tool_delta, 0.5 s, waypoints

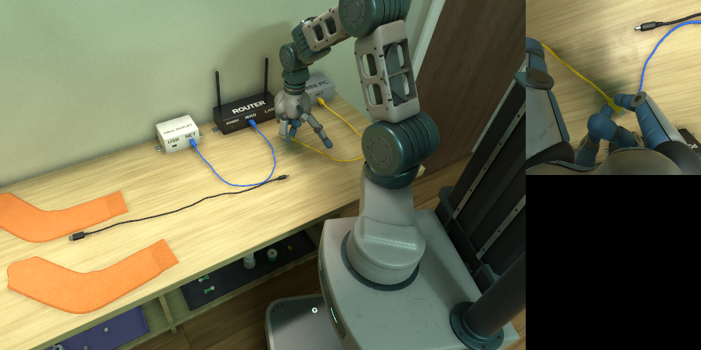R 100 748 880, 0 100 0, -86 1 52, 84, tips 0 -126 135, 14 0 160, 0 -23 98, -14 0 160. Base. Camera 1551, 2 73 69, 100 -2 0

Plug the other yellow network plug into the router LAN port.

R454561507500500555499i485500492m500500500r515500492 B500500500
